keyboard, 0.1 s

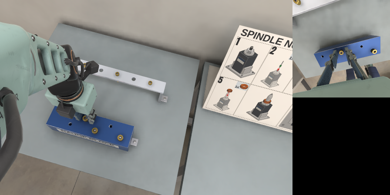R -140 621 215, 0 100 0, 96 0 -26, 30. Base. Camera 703, 6 91 41, 100 -7 0

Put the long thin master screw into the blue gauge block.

> r8 w1
